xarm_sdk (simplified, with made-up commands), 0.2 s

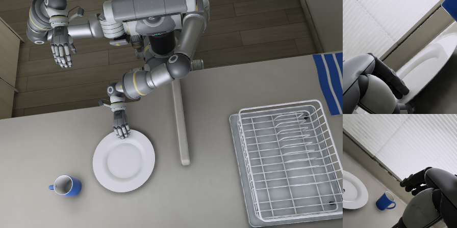R 473 -315 302, 47 0 -88, 88 0 47, 81, tips 13 -10 103, 18 89 104, 3 90 105, -11 90 102, -24 88 86. L 719 -208 26, 61 3 -79, -79 -4 -62, 12, tips 12 -19 104, 16 -43 105, 3 -45 105, -11 -44 104, -23 -42 92. Camera 1066 80 1146, -35 -5 -94, 10 99 -9
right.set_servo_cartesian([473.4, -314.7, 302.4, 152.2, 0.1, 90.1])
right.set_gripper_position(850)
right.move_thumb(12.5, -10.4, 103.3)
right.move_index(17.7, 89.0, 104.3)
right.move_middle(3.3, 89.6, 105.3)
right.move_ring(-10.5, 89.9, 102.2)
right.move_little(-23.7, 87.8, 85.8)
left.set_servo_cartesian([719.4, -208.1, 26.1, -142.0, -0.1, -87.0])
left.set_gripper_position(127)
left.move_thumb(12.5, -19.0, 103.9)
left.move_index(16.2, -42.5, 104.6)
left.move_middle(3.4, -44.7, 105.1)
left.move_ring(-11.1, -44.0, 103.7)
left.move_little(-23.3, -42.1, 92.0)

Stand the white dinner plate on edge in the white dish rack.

right.set_servo_cartesian([473.6, -314.6, 302.2, 152.2, 0.1, 90.1])
left.set_servo_cartesian([719.4, -207.1, 26.0, -142.3, -0.2, -86.9])
left.set_gripper_position(0)
left.move_thumb(17.5, -60.0, 83.9)
left.move_index(15.5, -22.8, 94.2)
left.move_middle(4.4, -34.7, 99.1)
left.move_ring(-9.1, -34.0, 98.7)
left.move_little(-23.1, -41.0, 91.9)
